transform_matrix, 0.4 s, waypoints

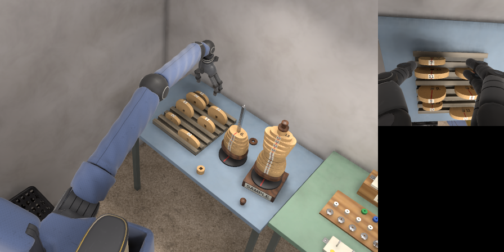R -152 -1293 157, -9 -8 -99, -88 47 4, 114, tips 0 -69 177, 15 68 178, -15 67 178. Base. Camera -445 397 1645, 15 -67 -73, -96 -29 7
matrix: -0.460 -0.883 -0.091 -0.152 -0.881 0.467 -0.078 -1.293 0.111 0.044 -0.993 0.157; gripper: 0.114; thumb: 0.000 -0.069 0.177; index: 0.015 0.068 0.178; middle: -0.015 0.067 0.178
base: 0.000 0.000 0.000

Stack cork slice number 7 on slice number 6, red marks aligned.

matrix: -0.343 -0.939 0.001 -0.129 -0.939 0.343 -0.010 -1.307 0.009 -0.004 -1.000 0.132; gripper: 0.115; index: 0.015 0.067 0.178; middle: -0.015 0.068 0.178
